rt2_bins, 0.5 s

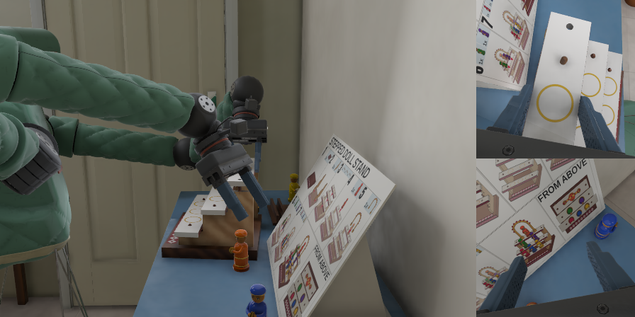R 468 -691 185, 36 -49 -79, -81 -59 0, 72. L 571 -423 193, -26 -48 -84, -87 48 0, 54. Camera 119 -1446 468, 38 90 -22, 92 -39 -1

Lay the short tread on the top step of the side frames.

0 128 128 128 128 128 128 87 128 128 119 128 128 128 153
